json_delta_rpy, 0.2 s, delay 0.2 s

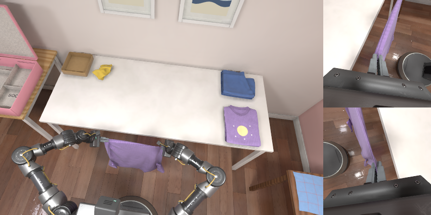R 554 -196 954, 30 35 -89, 95 -8 29, 4. L 549 205 953, 27 -61 -74, -96 -19 -19, 4. Base. Camera 105 -195 2344, 48 3 -88, 14 -99 4

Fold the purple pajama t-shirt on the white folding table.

{"right": {"position": {"x": 24.7, "y": 1.0, "z": -12.9}, "rotation": {"roll": -0.7, "pitch": 0.3, "yaw": 0.2}, "grip": 0.05}, "left": {"position": {"x": 24.4, "y": -0.1, "z": -13.0}, "rotation": {"roll": 1.5, "pitch": -0.7, "yaw": 0.3}, "grip": 0.00}}
